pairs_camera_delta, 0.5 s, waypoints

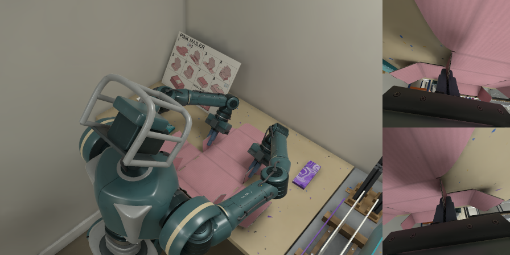R 242 192 1278, -50 83 25, 69 56 -47, 3. L 78 67 1399, -45 87 21, 69 49 -53, 2. Base. Camera 1089, 1 -70 -71

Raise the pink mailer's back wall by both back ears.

R: position x=+5 y=-8 z=-7 rotation rx=+14.5 ry=+12.1 rz=-11.2 grip=-2 | L: position x=+3 y=-10 z=-5 rotation rx=+15.7 ry=+11.5 rz=-10.8 grip=-2 | base forward=-1 left=+0 turn_left=+0.0
